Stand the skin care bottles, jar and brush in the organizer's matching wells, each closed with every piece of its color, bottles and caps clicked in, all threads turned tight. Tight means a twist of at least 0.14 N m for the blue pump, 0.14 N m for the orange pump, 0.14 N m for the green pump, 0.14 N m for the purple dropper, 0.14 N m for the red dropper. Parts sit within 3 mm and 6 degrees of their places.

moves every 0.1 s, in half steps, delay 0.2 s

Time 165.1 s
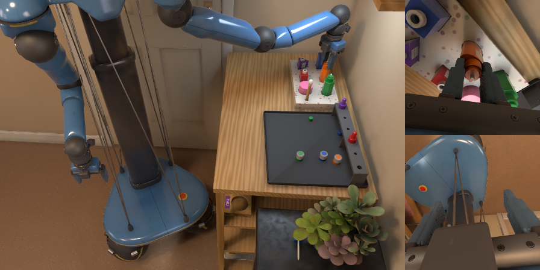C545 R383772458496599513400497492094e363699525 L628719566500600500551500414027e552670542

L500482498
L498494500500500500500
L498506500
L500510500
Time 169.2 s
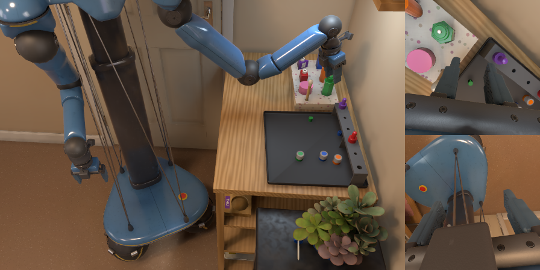C545 R383772458496599513400497492094e363699525 L621704521528596503538492408039e538692519

L478500367500512494500
L478504367500512498500
L479510369502512500500
L483526377504510502500
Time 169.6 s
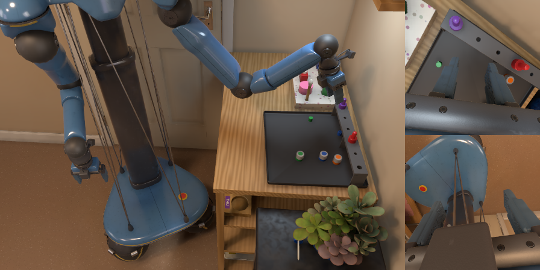C545 R383772458496599513400497492094e363699525 L616704491535594500528489405042e532696506

L489544387504510504500
L496562410506508506500
L505576434506506508500
L512582462506506508500
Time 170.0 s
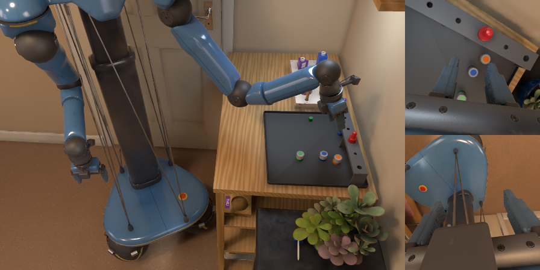C545 R383772458496599513400497492094e363699525 L612712461533594500520493402042e529694491

L517580485506504508500
L514562497504502508500
L510538502
L504518504
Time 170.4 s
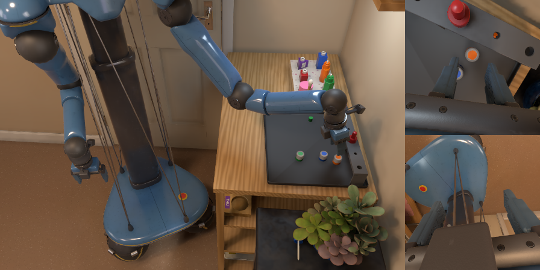C545 R383772458496599513400497492094e363699525 L614728453527596504517499401042e530693489

L500506504500500500500
L500500502
hold
L500502500
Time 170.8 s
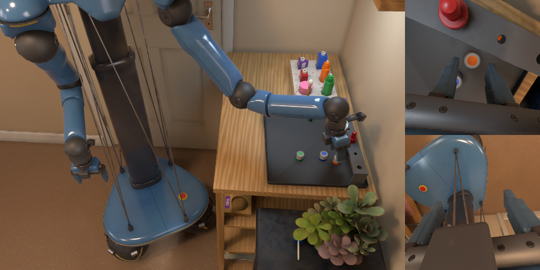C545 R383772458496599513400497492094e363699525 L615733454525597504517500401042e531692489

L504510500
L506520502
L508526502
L508530502
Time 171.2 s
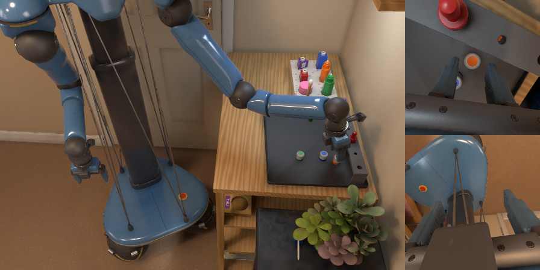C545 R383772458496599513400497492094e363699525 L615734454525597504517500401042e531692489

L508528502
L506524502
L504514502
hold
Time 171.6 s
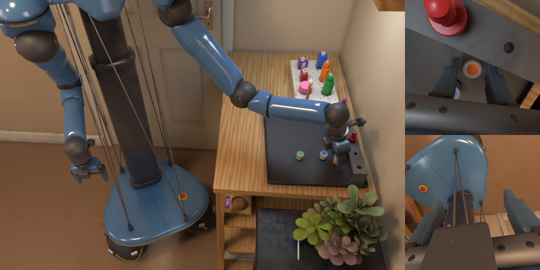C545 R383772458496599513400497492094e363699525 L617741454525597504517500401042e532691489

hold
L498500500500500500480
hold
hold
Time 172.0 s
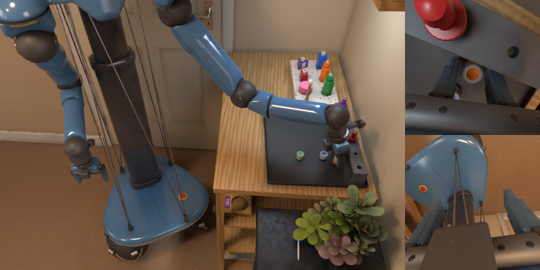C545 R383772458496599513400497492094e363699525 L618742454525597504517500401042e532691489

hold
hold
hold
L500498502
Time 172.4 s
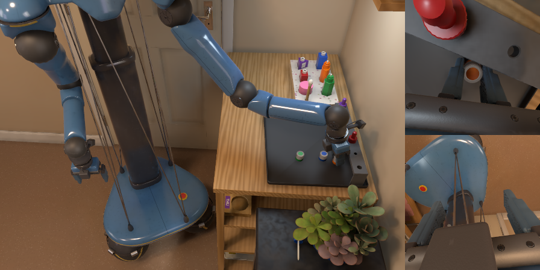C545 R383772458496599513400497492094e363699525 L617743454525597504517500401027e532691489

L502496510500500500494
L501494520
L501496526
L503498530
L503500528
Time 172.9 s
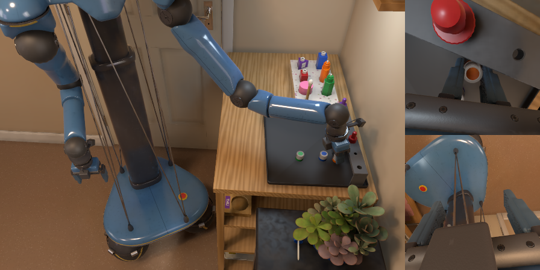C545 R383772458496599513400497492094e363699525 L618742457525597504517500401027e532693491

L501504522
L499504512
hold
hold
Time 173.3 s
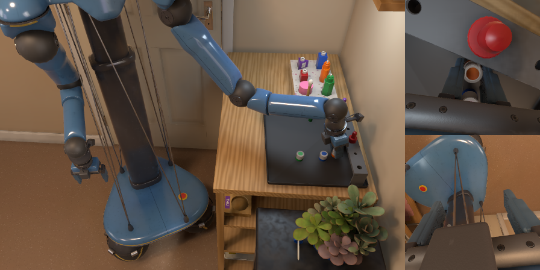C545 R383772458496599513400497492094e363699525 L618742462525597504517500401027e531694493

L500500500500500500514
hold
hold
hold
hold
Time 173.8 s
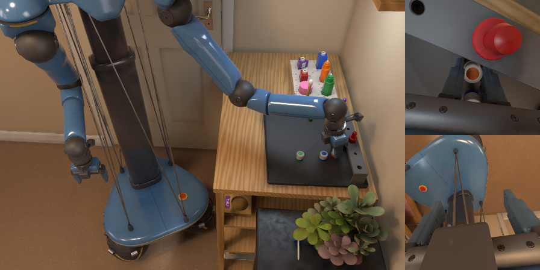C545 R383772458496599513400497492094e363699525 L618743463525597504517500401031e531694494

hold
L500496500
L498486500
L494474500
L490464498500500496500
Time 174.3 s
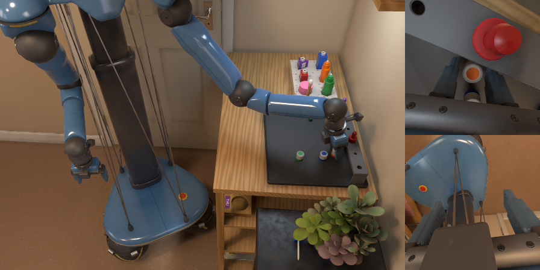C545 R383772458496599513400497492094e363699525 L618742463525597504517500401041e531694494

L488458494502502492496
L489462484503504478500
L493472472504504462489
L498488462506504448500
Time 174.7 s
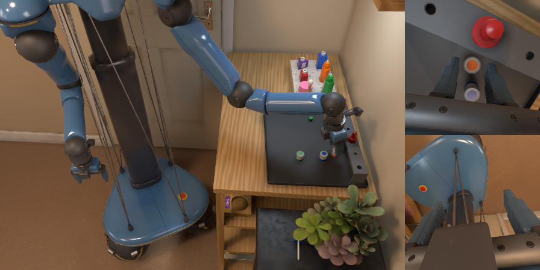C545 R383772458496599513400497492094e363699525 L616735462529596505516500401041e529695493

L502502456509506438492
L506510456509506436500
L512512458509506436500
L523516467508504444500
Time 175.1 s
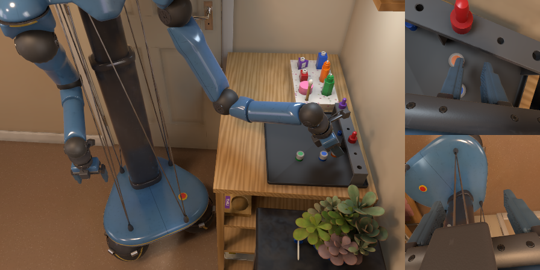C545 R383772458496599513400497492094e363699525 L616732453566575507511499401029e511706494

L531518475506504454500
L531516485503504472500
L524514495
L514506503
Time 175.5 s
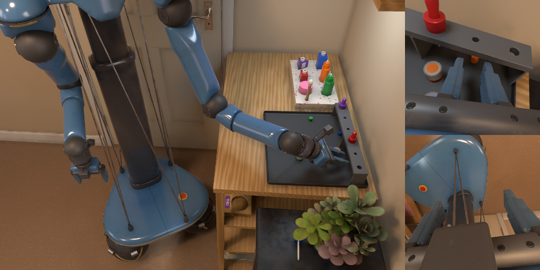C545 R383772458496599513400497492094e363699525 L620735447588546508509500400029e507708493

hold
hold
L500500500
L504502500
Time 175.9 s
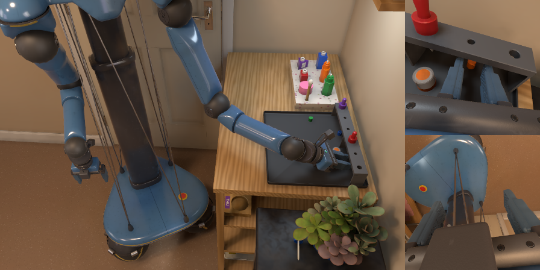C545 R383772458496599513400497492094e363699525 L624736446590542507508500400029e508707493

L514506501
L524512503
L530516503
L534516503
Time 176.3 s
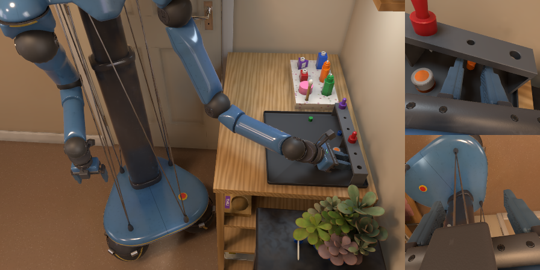C545 R383772458496599513400497492094e363699525 L625737446590542507508500400029e510706492

L530514503
L522510503500500500480
L512504501
hold
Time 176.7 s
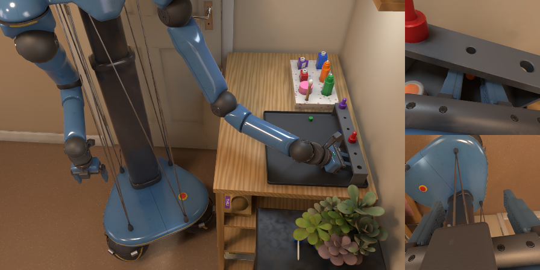C545 R383772458496599513400497492094e363699525 L632741447590542507508500400029e515703490

L498500500
hold
hold
L498500500
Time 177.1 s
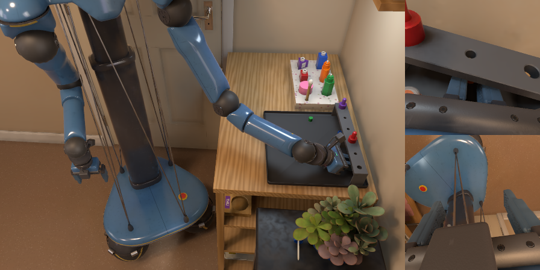C545 R383772458496599513400497492094e363699525 L633741447590542507508500400015e517702489

L488494499500500500494
L476488497
L460480496
L448474498
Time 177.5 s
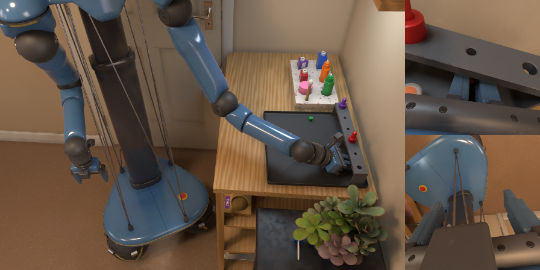C545 R383772458496599513400497492094e363699525 L631740447590542507508500400015e514704490

L446470506500498500500
L449466520500494500500
L468462555500490500500
L488460590500486500500
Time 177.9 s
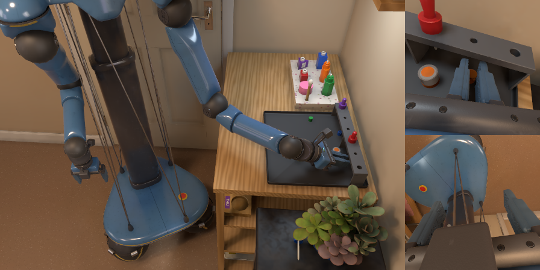C545 R383772458496599513400497492094e363699525 L620735448590542508509500400015e507708494

L503460616500480500500
L513462627500476498500
L517462631502472498500
L514462633502468500500
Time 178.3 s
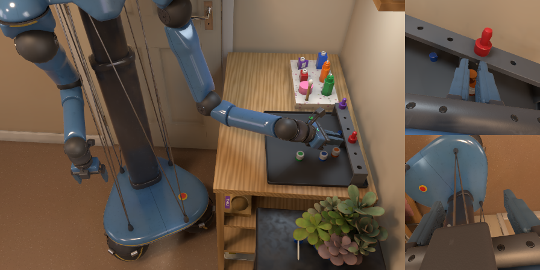C545 R383772458496599513400497492094e363699525 L619725472588542521523499403015e501712503

L514460633500468500500
L514460633500466500500
L512460633500466500500
L513460631500466500500
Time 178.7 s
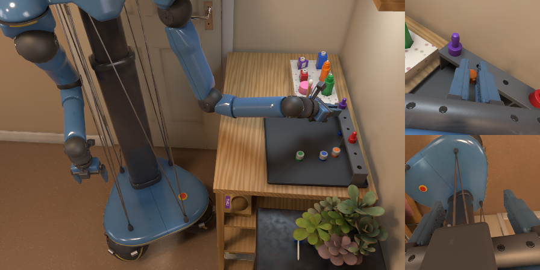C545 R383772458496599513400497492094e363699525 L622717498582542538542500409015e502712506

L513460631502466500500
L513462631502466500500
L513462629500468500500
L513460627500472498500
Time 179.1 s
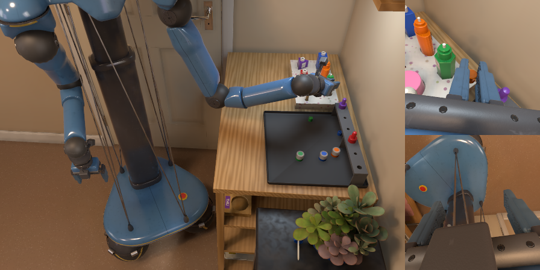C545 R383772458496599513400497492094e363699525 L625709528569542558564500423015e509710510

L511462625500476498500
L511472617500480500500
L508492592500486500500
L505514566502490500500
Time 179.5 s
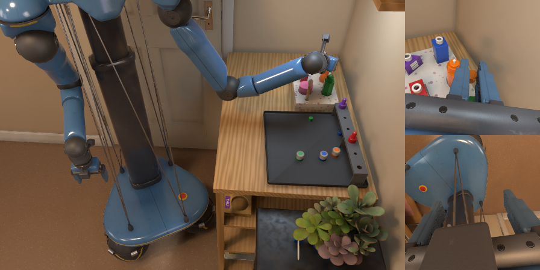C545 R383772458496599513400497492094e363699525 L628701556556542571579499438015e520706516

L504528536
L501530512500498500500
L498520500
hold
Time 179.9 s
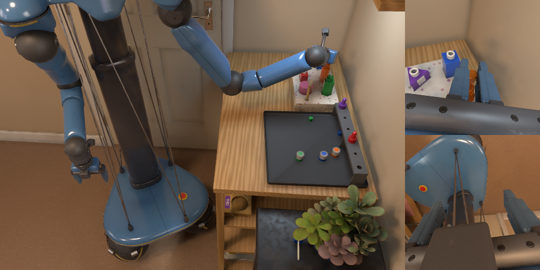C545 R383772458496599513400497492094e363699525 L630704569551542575582500443015e523704521

hold
hold
L502506500
L502514500502500500500
L500516500
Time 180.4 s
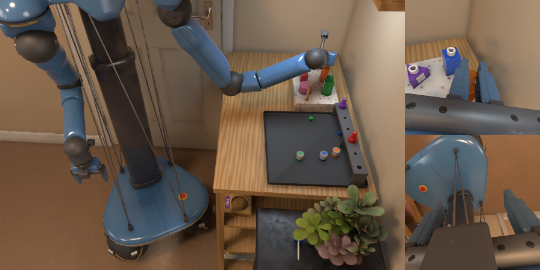C545 R383772458496599513400497492094e363699525 L629706568551542575583500444015e523704521

L500514500
L500508500
hold
hold
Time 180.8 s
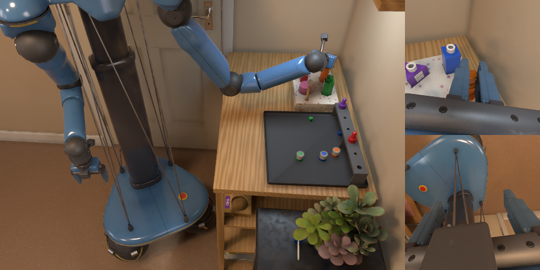C545 R383772458496599513400497492094e363699525 L630709568551541575583500444015e522704521

L502500500500500500500
hold
hold
hold
L500500500500500500511
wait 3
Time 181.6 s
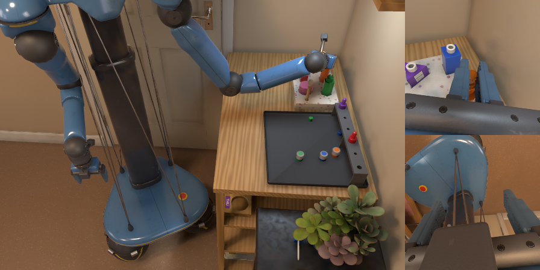C545 R383772458496599513400497492094e363699525 L630709568551541576583500444015e522704521

L500500500
L500500500492500506500
L498500500482500511500
L496498502467500521500
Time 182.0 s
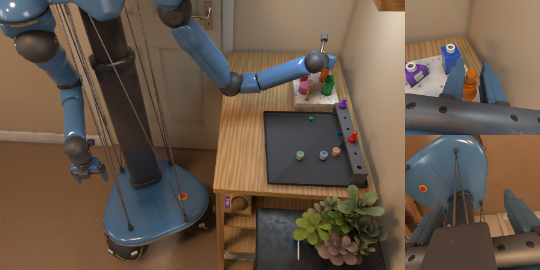C545 R383772458496599513400497492094e363699525 L630709568551541576583500444026e522704521

L496498500455500530500
L498494496449500534500
L498496494446500536500
L498496496444500538500
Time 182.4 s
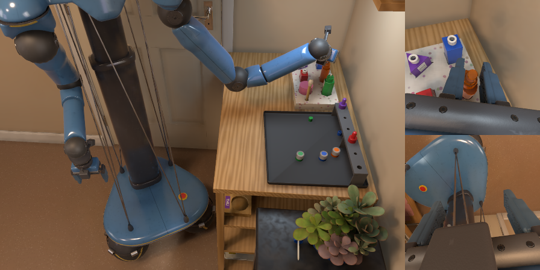C545 R383772458496599513400497492094e363699525 L629709568543565563583500444026e530699524

L496496496444500538500
L496496494447500534500
L496496494451500532500
L496496496463500524500
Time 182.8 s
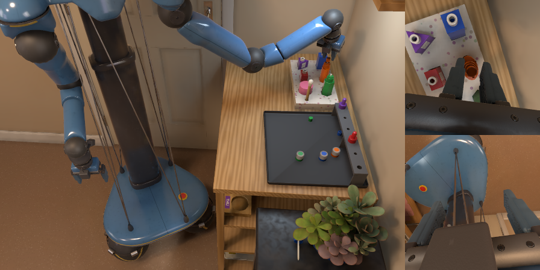C545 R383772458496599513400497492094e363699525 L629708567516595525583500444026e548679537

L496496498477500515474
L498500498488500507500
hold
hold
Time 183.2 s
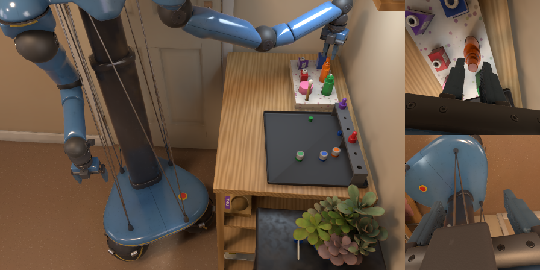C545 R383772458496599513400497492094e363699525 L628708566500600501582500443026e554667543

hold
hold
hold
L500504500
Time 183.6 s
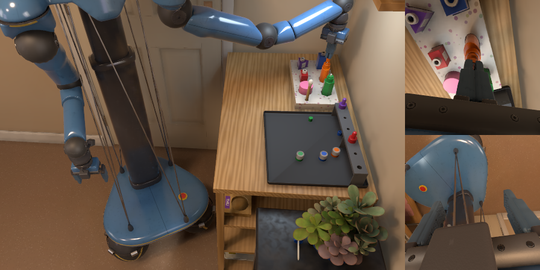C545 R383772458496599513400497492094e363699525 L628708566500600500583500443000e554667543

L500512500
L500520500
L498528500
L498536500500500502500
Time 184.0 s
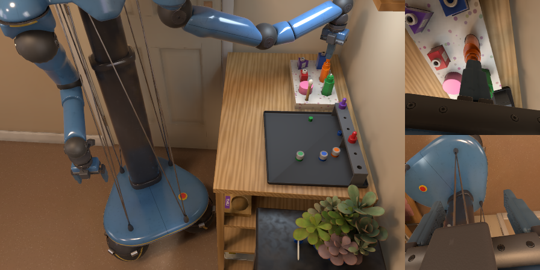C545 R383772458496599513400497492094e363699525 L628709566500600500583500443000e554667543

L500536498
L500532498
hold
hold
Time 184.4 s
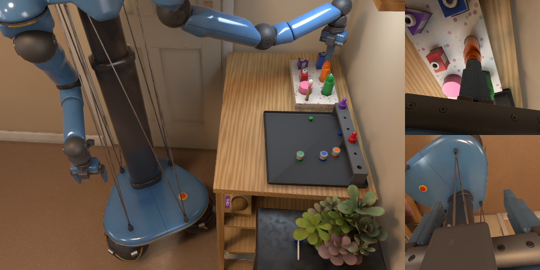C545 R383772458496599513400497492094e363699525 L628710566501600500583499444000e553667543

L500514498
L500498496
L500480490500502498500
L499466478502504492500
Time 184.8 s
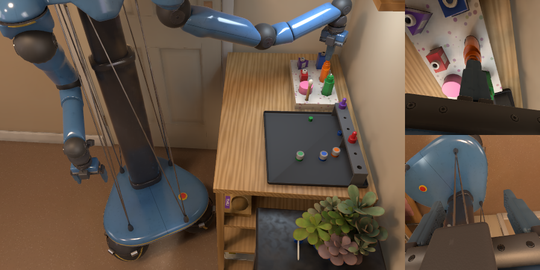C545 R383772458496599513400497492094e363699525 L628710566500600500583500444000e554668543

L492472448505508486500
L490488415505512480511
L489506391505518478500
L489518377505524478524
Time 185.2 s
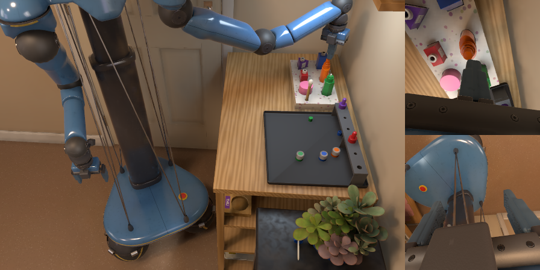C545 R383772458496599513400497493094e363699525 L627705558508600502580495440000e549678536

L489526373505528480500
L487528375505530482526
L485528375507532484500
L485530375507532486503
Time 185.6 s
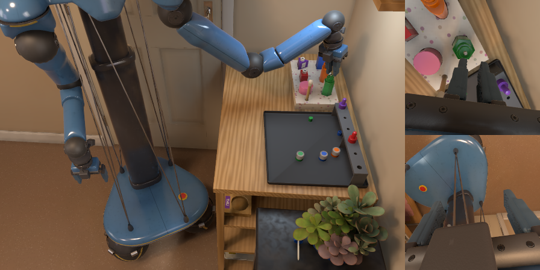C545 R383772458496599513400497492094e363699525 L624709531525597503565485425031e538692522

L485530373506532490500
L483530373508532494500
L483532375508530496500
L483532377508528500500
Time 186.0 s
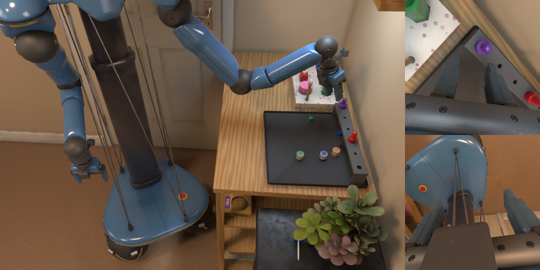C545 R383772458496599513400497492094e363699525 L621715506534594501546484412040e531698513

L483536379510526506500
L485542385510522508500
L488548405510516510500
L495548432507510512500
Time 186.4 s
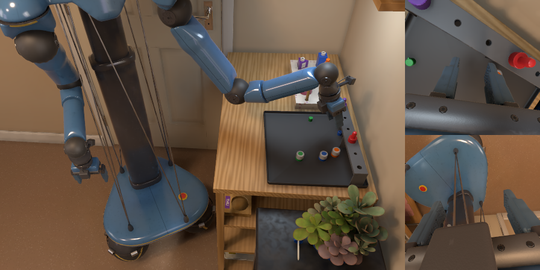C545 R383772458496599513400497492094e363699525 L617723478534594501525492404040e528699501

L502540464506506508500
L505530488502504504500
L502516500500502502500
hold
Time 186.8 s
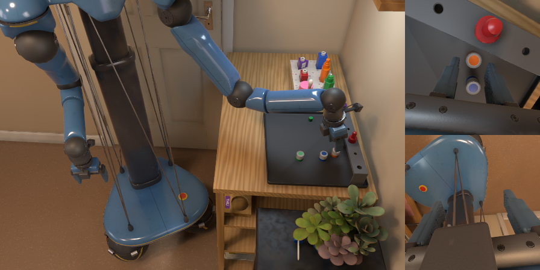C545 R383772458496599513400497492094e363699525 L616734462526596505517500401040e530695493

hold
hold
L498486502498498498500
L496472510496494496500
